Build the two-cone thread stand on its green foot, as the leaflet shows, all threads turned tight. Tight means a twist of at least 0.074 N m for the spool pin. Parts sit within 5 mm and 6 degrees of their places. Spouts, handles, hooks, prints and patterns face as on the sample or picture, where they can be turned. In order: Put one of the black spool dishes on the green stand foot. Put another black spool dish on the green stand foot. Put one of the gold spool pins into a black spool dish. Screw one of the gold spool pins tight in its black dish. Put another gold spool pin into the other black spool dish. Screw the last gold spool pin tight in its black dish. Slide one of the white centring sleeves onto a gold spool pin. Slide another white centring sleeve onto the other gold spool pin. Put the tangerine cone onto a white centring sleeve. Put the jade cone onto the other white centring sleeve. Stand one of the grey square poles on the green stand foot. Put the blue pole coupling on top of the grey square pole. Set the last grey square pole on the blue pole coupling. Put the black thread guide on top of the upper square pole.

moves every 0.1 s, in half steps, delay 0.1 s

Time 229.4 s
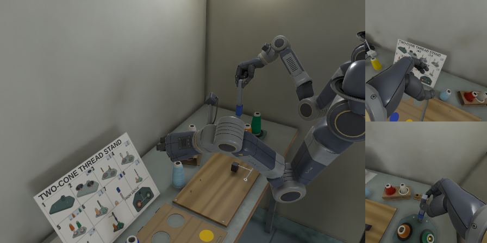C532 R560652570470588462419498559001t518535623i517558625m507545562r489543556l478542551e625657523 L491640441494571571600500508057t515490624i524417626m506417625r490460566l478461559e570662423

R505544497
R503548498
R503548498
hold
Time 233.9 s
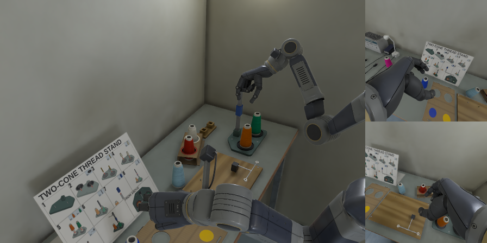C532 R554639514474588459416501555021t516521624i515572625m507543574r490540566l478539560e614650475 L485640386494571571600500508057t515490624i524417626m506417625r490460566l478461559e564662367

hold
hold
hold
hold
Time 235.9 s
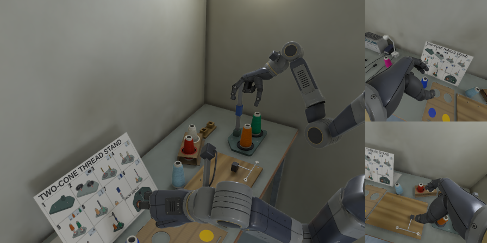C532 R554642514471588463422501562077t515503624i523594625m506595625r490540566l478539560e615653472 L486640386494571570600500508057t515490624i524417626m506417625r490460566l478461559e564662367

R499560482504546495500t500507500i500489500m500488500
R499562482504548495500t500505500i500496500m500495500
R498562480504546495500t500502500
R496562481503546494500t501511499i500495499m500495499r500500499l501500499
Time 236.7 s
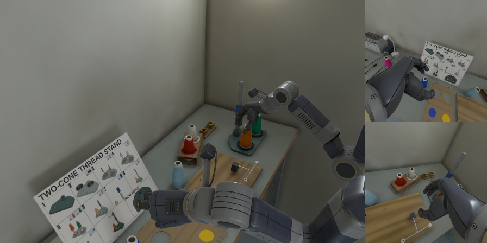C532 R552669508463592492480501598042t515520624i523577625m506577625r490540565l479539559e630666447 L486640386494571570600500508057t515490624i524417626m506417625r490460566l478461559e564662367

R495564484501546495500t499492501m500504501r500500501
R495566484501548495500
R495568484499548494500
R495566484498548492500
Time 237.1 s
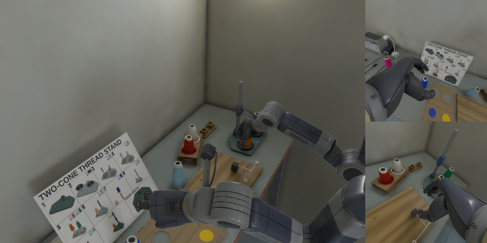C532 R551684505467594505515500599050t515514624i523579625m506580625r490540566l479539560e630666444 L486640386494571570600500508057t515490624i524417626m506417625r490460566l478461559e564662367

R496562486499544494500
R497556488500538496500
R498544489498528497500
R499530494497518499500
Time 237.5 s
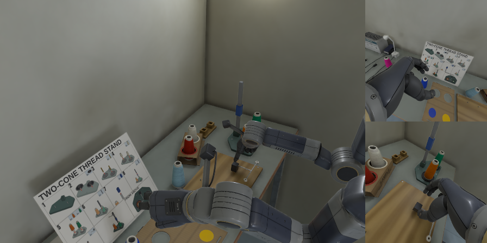C532 R550698502475596514546499589050t515514624i523579625m506580625r490540566l479539560e624665445 L486640386494571570600500508057t515490624i524417626m506417625r490460566l478461559e564662367

R501516497497510499500
hold
R502498499500500500500
R502498499
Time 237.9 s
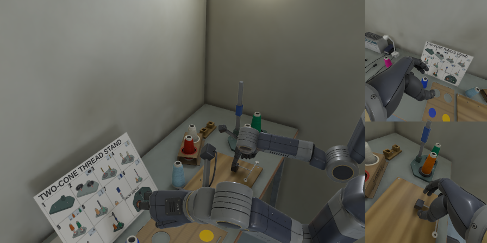C532 R550702501477596515554500584050t515514624i523579625m506580625r490540566l479539560e621664445 L486640386494571570600500508057t515490624i524417626m506417625r490460566l478461559e564662367

R502502499t500506500i500496500m500496500
R498518504i500495500m500495500
R494534506t500506500m500495500
R493538504t500504500i500496500m500495500
R498534501t500504500i500496500m500495500
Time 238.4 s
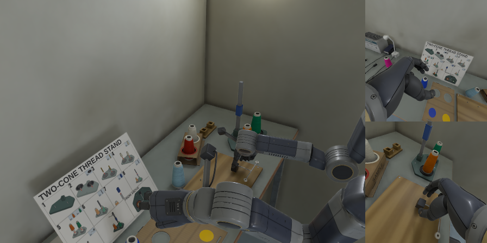C532 R549706502477596515554500584040t515520624i523575625m506575625r490540566l479539560e620664445 L486640386494571570600500508057t515490624i524417626m506417625r490460566l478461559e564662367

R500518500t500504500i500496500m500495500
R502504499t500504500i500496500m500495500
Rt500504500i500496500m500495500
Rt500504500i500496500m500495500
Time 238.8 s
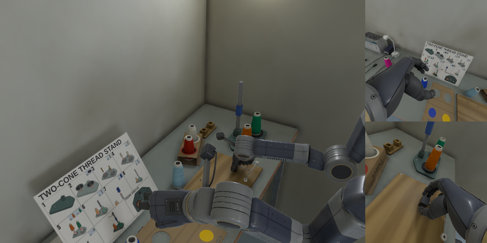C532 R548711502477596515554500584030t515524624i523570625m506569625r490540566l479539560e620663445 L486640386494571570600500508057t515490624i524417626m506417625r490460566l478461559e564662367

Rt500504500i500496500m500495500
R503500501t500505500i500496500m500494500
Rt500505500i500496500m500500499
Rt500500499i500496500
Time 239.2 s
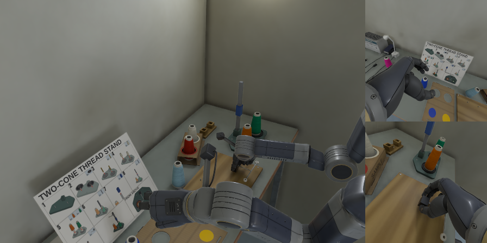C532 R548711502477596515554500584021t515528625i523565625m506564626r490540566l479539560e620663445 L486640386494571570600500508057t515490624i524417626m506417625r490460566l478461559e564662367

Rt500506498i500499499m500496498
Rt501515496i499495498m500490497r500500498l500500498
Rt502523493i499491497m500487496r500500497
R502496499t502525491i498489497m499487495r500500497l501500497
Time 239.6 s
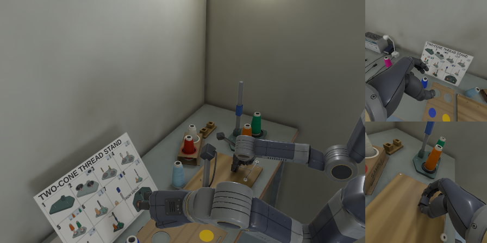C532 R548711502477596515554500584019t515529624i524564625m506563625r490540566l479539559e620663445 L486640386494571570600500508057t515490624i524417626m506417625r490460566l478461559e564662367

R502490499m499487495r500500497
R502480499r500500497l501501497
R502470499r500500497
R502466499r500500497l500500498
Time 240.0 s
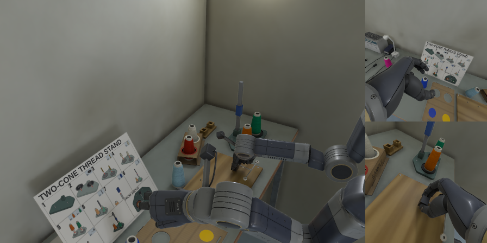C532 R548709502477596515554500584018t516531624i523564625m506563626r490540562l479540556e620663445 L486640386494571570600500508057t515490624i524417626m506417625r490460566l478461559e564662367

R502464499t502523492i499488496r500501497l500500498
R500464500
R501470502r500501498l500501498
R503480501
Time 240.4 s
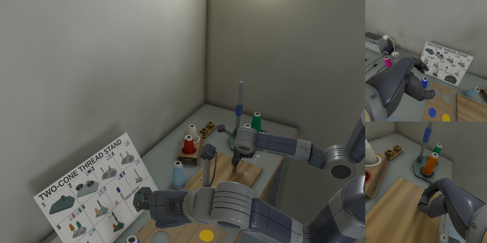C532 R548702502477596515553500585018t516531624i523564625m506563626r490541558l479540553e619663446 L486640386494571570600500508057t515490624i524417626m506417625r490460566l478461559e564662367

R504490500
R502496499r499501499l500501499
R502498499
hold
R503494501r500501499
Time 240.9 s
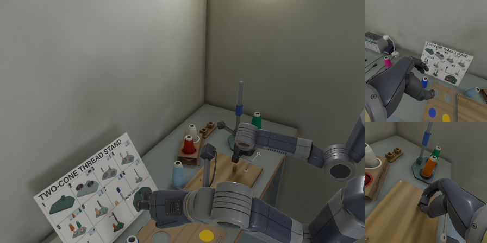C532 R548699502477596515554500584018t516530624i523564625m506563626r490542556l478542551e619663446 L486640386494571570600500508057t515490624i524417626m506417625r490460566l478461559e564662367

R503476510
R505454520
R508434537
R511424551501500497500
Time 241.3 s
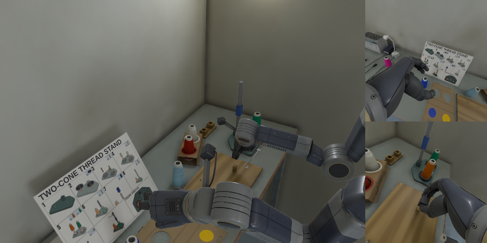C532 R548694504477596515554500584018t516530624i523564625m506563626r490543556l478542551e618663447 L486640386494571570600500508057t515490624i524417626m506417625r490460566l478461559e564662367

R513422562
R514422564
R513424566
R513428566501500497500
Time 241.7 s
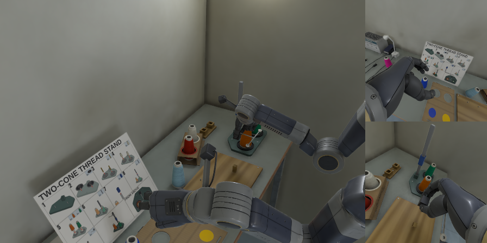C532 R551678517478596515554499584018t516530624i523564625m506563626r490543556l478542551e612659452 L486640386494571570600500508057t515490624i524417626m506417625r490460566l478461559e564662367

R514430568
R514430568501500497500
R515430570
R514432573
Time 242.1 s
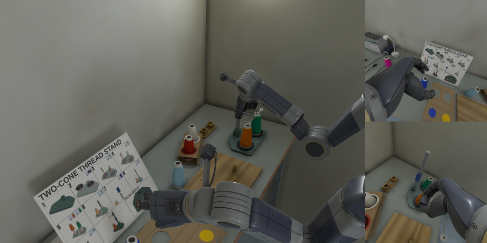C532 R553662532480597515553498585018t516530624i523564625m506563626r490543556l478542551e605653461 L486640386494571570600500508057t515490624i524417626m506417625r490460566l478461559e564662367

R514434573501498497500
R515434574
R515436574502500499500
R515440574502500499500
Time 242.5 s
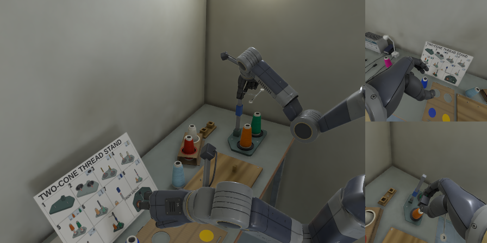C532 R556648548481597514553497585018t516530624i523564625m506563626r490543556l478542551e599642472 L486640386494571570600500508057t515490624i524417626m506417625r490460566l478461559e564662367

R514448573
R515460565502500499500
R512482549
R508502530502500499500t501523492
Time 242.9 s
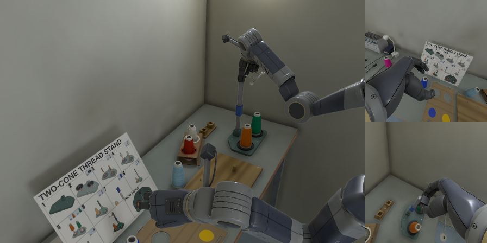C532 R559637564483597515553496585018t516530624i523564625m506563626r490543556l478542551e597631483 L486640386494571570600500508057t515490624i524417626m506417625r490460566l478461559e564662367

R503506512
hold
hold
hold
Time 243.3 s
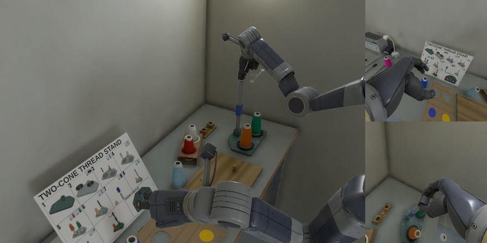C532 R560637569483597515552496585018t515530624i523563625m506563626r490543556l478542551e597629485 L486640386494571570600500508057t515490624i524417626m506417625r490460566l478461559e564662367

hold
hold
R502504499500498500500
R502510499
R502514499
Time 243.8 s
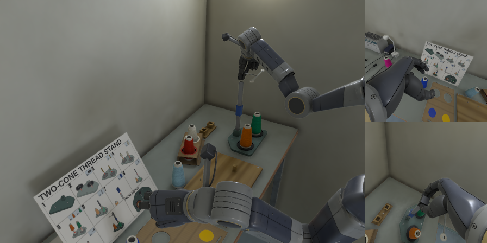C532 R560638569483597515552496585018t515530624i523563625m506563626r490543556l478542551e597629484 L486640386494571570600500508057t515490624i524417626m506417625r490460566l478461559e564662367

R501516497
R501518497
R501516497
R502512499
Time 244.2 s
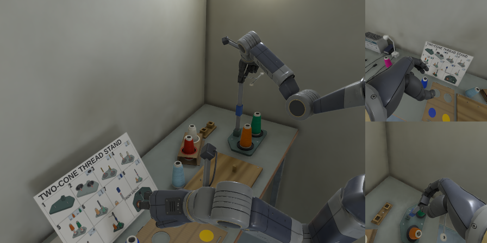C532 R560642569483597515552496585018t515530624i523563625m506563626r490543556l478542551e598631484 L486640386494571570600500508057t515490624i524417626m506417625r490460566l478461559e564662367

R502510499
R502512499499498498500
hold
R502510499
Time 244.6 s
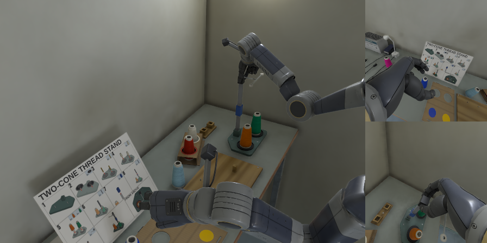C532 R560642569483597516551495586018t516530624i523563625m506563625r490543556l478542551e598632483 L486640386494571571600500508057t515490624i524417626m506417625r490460566l478461559e564662367

hold
R502510499t501528489i498486495m499485494
R502514499t503539481i497480492m499480490
R503520498t503540480m499479490
